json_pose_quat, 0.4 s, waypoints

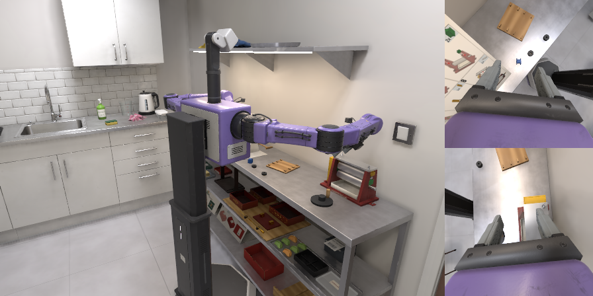R 521 -371 209, 6 61 -79, 100 -9 1, 70. L 423 231 234, 21 -54 -82, -93 -36 0, 72. Base. Camera -701 -1053 691, 57 75 -33, 80 -61 -2
{"right": {"position": [0.521, -0.371, 0.209], "rotation": [0.217, -0.698, -0.639, -0.241], "gripper": 0.070}, "left": {"position": [0.423, 0.231, 0.234], "rotation": [0.170, 0.786, -0.540, 0.248], "gripper": 0.072}, "base": [0.000, 0.000, 0.000]}

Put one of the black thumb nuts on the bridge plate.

{"right": {"position": [0.448, -0.201, 0.205], "rotation": [0.137, -0.650, -0.737, -0.121], "gripper": 0.054}, "left": {"position": [0.424, 0.231, 0.234]}}
